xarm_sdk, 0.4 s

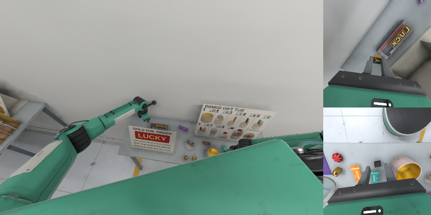R 228 -485 58, 0 0 -100, 21 98 0, 40. L 621 -28 90, 3 -14 -99, -99 -13 -1, 23. Base. Camera 127 -21 875, 59 -14 -80, -24 -97 0
right.set_servo_cartesian([228.5, -485.4, 57.5, -179.9, 0.3, 167.9])
right.set_gripper_position(311)
left.set_servo_cartesian([620.9, -28.3, 90.4, -179.4, -8.2, -82.5])
left.set_gripper_position(179)
base.move(0.0, 0.0, 0.0)

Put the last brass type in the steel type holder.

right.set_servo_cartesian([228.4, -484.9, 57.8, -179.9, 0.3, 167.9])
left.set_servo_cartesian([590.8, -63.4, 86.9, -179.5, -7.7, -110.6])
left.set_gripper_position(1)
base.move(0.0, -0.1, 0.0)
